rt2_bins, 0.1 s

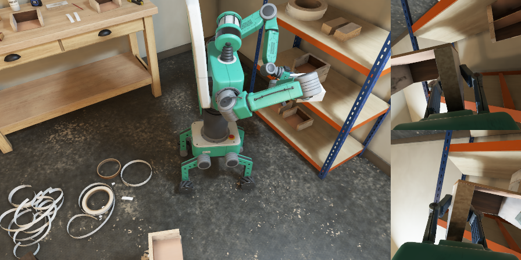R 513 -82 741, 93 0 -36, 0 100 0, 19. L 513 86 747, 93 0 -36, 0 100 -1, 19. Base. Camera -219 -1344 1832, 5 69 -72, 100 -8 -1

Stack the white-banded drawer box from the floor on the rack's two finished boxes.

0 128 128 128 128 128 128 255 128 128 128 128 128 128 254 135 129 140
